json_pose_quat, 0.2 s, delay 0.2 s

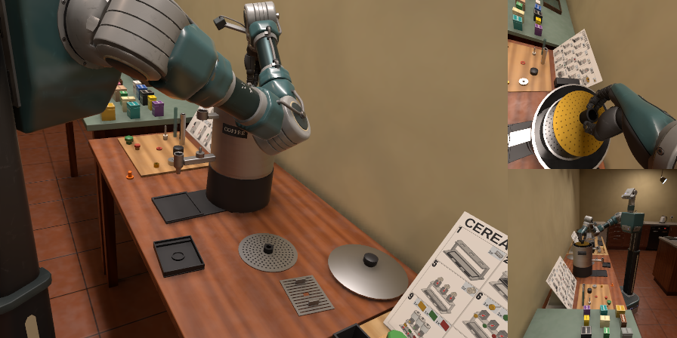R 630 -34 371, 0 0 -100, 93 36 0, 23, tips 15 28 124, 24 66 125, 6 67 125, -10 43 56, -22 42 50. Base. Camera -336 -552 656, 80 39 -45, 49 -86 12
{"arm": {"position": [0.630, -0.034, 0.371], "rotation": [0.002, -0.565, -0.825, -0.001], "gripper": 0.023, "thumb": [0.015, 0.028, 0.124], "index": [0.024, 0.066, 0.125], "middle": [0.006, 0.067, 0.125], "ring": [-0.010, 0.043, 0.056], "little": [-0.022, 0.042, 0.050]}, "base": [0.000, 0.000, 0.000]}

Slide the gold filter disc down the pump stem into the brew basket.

{"arm": {"position": [0.628, -0.035, 0.372], "rotation": [0.001, -0.565, -0.825, -0.002], "gripper": 0.008, "thumb": [0.016, 0.042, 0.120], "index": [0.023, 0.061, 0.123], "middle": [0.006, 0.060, 0.122], "ring": [-0.010, 0.042, 0.056], "little": [-0.021, 0.042, 0.050]}}
